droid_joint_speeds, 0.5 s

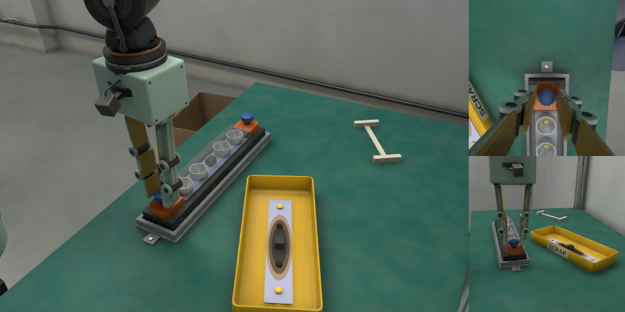R joints 69 36 138 0 6 119, 213 -483 90, 0 0 -100, 15 99 0, 35. Torso joints 166. Camera -242 -914 578, 70 42 -57, 49 -87 -4

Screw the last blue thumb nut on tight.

[0.00, 0.00, 0.00, 0.03, 0.00, -1.55, 0.80, 0.000]
